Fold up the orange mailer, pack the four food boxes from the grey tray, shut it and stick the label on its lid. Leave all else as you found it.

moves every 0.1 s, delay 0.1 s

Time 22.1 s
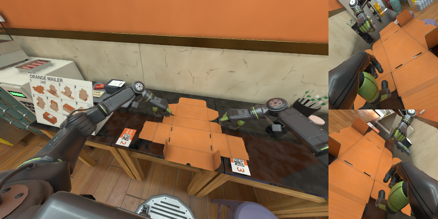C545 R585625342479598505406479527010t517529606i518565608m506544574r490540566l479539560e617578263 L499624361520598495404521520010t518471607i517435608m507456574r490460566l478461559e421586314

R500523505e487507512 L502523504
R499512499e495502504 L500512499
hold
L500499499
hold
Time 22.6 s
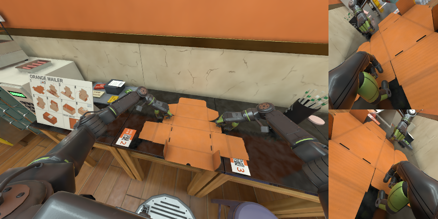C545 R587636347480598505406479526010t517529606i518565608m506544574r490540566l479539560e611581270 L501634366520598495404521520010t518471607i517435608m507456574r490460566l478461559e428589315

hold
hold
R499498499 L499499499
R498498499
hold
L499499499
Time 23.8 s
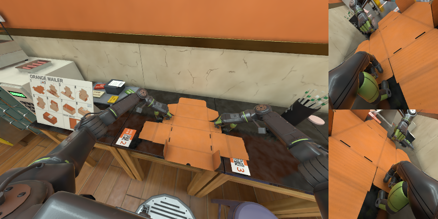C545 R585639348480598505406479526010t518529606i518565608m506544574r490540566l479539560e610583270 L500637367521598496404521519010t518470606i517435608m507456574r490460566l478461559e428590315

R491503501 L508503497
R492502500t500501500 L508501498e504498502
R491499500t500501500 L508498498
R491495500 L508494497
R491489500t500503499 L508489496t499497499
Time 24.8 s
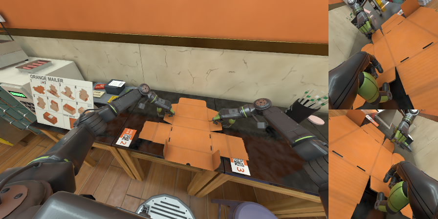C545 R580630350481598506406480526014t517525607i518565608m506544574r490540566l479539560e611580271 L505628366520598497404520518014t517475607i517435608m507456574r490460566l478461559e428587317

R467493506500499502500t501509496e494498508 L531494492t499492497
R468501506500499502500e492503508 L531501493499500498500t500495499
R469506505500499503500 L530506493t500500502
R472510504500500503500t501497504 L527510492499500498500t500503504
R474511504501500503500t501497503 L524511492500501496500t500503503
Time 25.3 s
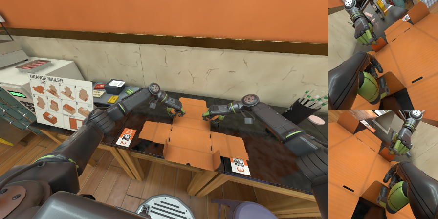C545 R565628353477597506406477525004t518535602i518565608m506544574r490540566l479539560e608580273 L521626362522597495404522518005t517465602i517435608m507456574r490460566l478461559e436587318

R479515503501500504500t501496505 L519515493500500495500t501503504
R484517502501500505500t500496504 L513518494499500495500t501504504
R490518501502500504500t500496504 L508518497499500496500
R495514500502500503500t500496502 L505514498500500497500t501503502
R498506500
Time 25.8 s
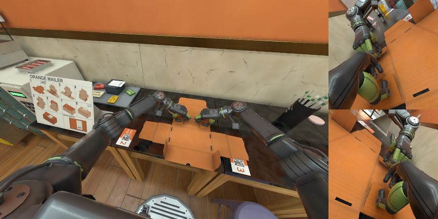C545 R556637355470595508408469524009t518531606i518565608m506544574r490540566l479539560e602587275 L530635360530595494407531518009t518470606i517435608m507456574r490460566l478461559e443593316

R500489498499500498500t499497502 L499489498501500502500t500502502e496492504
R503469497498500495500 L496469499501500505500e491480510
R515455491499500494500e522472494 L482455499501500506500
R528456481499500494500t500500499 L465455496501500506500t500500499
R540469473499500496500t500501498 L452469494501500504500t500499498
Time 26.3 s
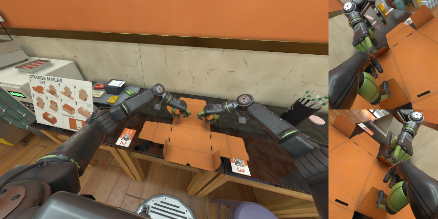C545 R562622351478597506406477525011t518528608i518565608m506544574r490540566l479539560e611577272 L522620359522597496404522519011t518472608i517435608m507456574r490460566l478461559e434584318

R547484468499500498500 L443484493500500502500
R550497466t500501499 L439496492
R550503465e522496466 L438502490e453499480
R548507463e520495465 L439508488e454498476
R546512461 L440512486
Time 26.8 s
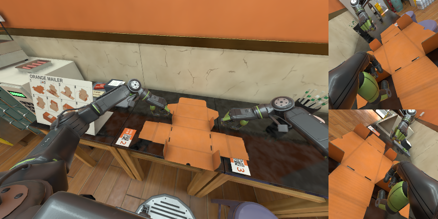C545 R587619334480598506406479525010t518529606i518565608m506544574r490540566l479539560e622575257 L493617355520598497404520519010t518471606i517435608m507456574r490460566l478461559e413583312

R542520463 L445521484
R537530466 L450530484
R525532476 L466532489
R510529489 L485528495
R502519497 L496519498
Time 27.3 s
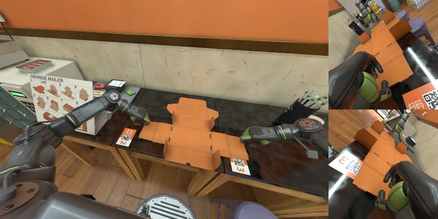C545 R605632318479598506406478525010t518529606i518565608m506544574r490540566l479539560e628576242 L469630349521598496404521519010t518471606i517435608m507456574r490460566l478461559e395585298

L499508499
hold
hold
R499507499 L500507498
R498514499 L501515498
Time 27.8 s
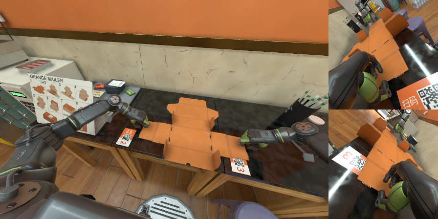C545 R606636318480598506406479525010t518529606i518565608m506544574r490540566l479539560e628578241 L468634349520598496404521519010t518471606i517435608m507456574r490460566l478461559e395586297

R495510500 L504513497
R492503501 L507504497
R491502501 L509503497
R492501501e500498501 L508501498
R492497501 L507497497
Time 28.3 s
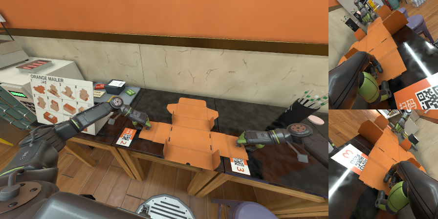C545 R604639318481598506405480526012t518528607i518565608m506544574r490540566l479539560e627579242 L470637348519598497404519519012t518472607i517435608m507456574r490460566l478461559e397588298

R492492501t500502500 L507492497t499498500
R491484501500500501500t500504499 L508484497t499496499
R489477501t499505497 L510477496e499491505
R484473501t499507496 L515473495t499493496
R478473503t500509495 L521473494t500491495
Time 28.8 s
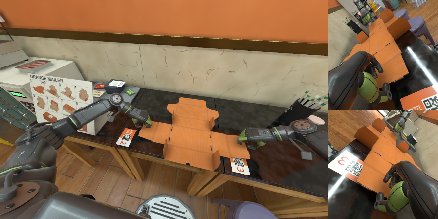C545 R602632318481598505406480526015t517524609i518565608m506544574r490540566l479539560e628577241 L472631348519598496404520518015t517476610i517435608m507456574r490460566l478461559e396586298

R472478505t500509495 L528478492t500490495
R468484506t501510496 L532484491t500490496
R467489507t501508497 L534489492t501491497
R467490507t502505500e498498510 L534490492
R465487507t502501501e498495511 L535487491t501498501
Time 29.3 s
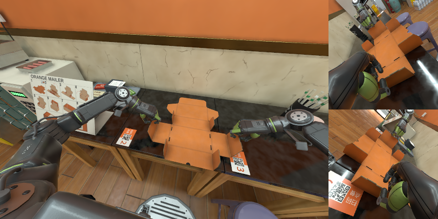C545 R587621322480598505406480526004t517535602i518565608m506544574r490540566l479539560e628574243 L488619344520598496404520519004t517465602i517435608m507456574r490460566l478461559e401584304

R463481507t502499502e496498514 L536482490t500500502
R462481506t501497504e495499515 L536482490t500504504
R462484506t500495503 L536483490t500506503
R463486507 L536486490
R466486506t499497501 L532487493t500503501
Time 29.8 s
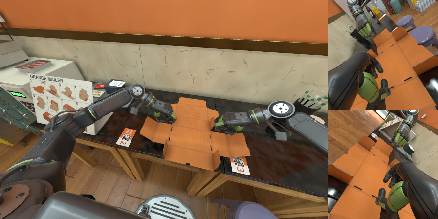C545 R568613326480598505406480526008t518532606i518565608m506544574r490540566l479539560e626573249 L506611339520598496404520519008t518469606i517435608m507456574r490460566l478461559e410584310

R481476502501500499500 L514477504504500500500
R490466498502499496500 L497467516510500502500e502478509
R477471497504499490500 L495477530519500505500
R457483499506499485500 L502495540525500507500
R456493500505499486500e486486529 L506505538523500507500
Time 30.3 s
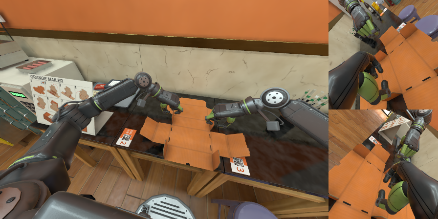C545 R555601327491599509404489524010t518530606i518565608m506544574r490540566l479539560e624569257 L511602349514598516403511522010t518471606i517435608m507456574r490460566l478461559e416577316

R468498501504499490500 L505506528518500505500
R483499499 L503503514510500503500
R495499498
L500499498501500500500
R500499499500500500500
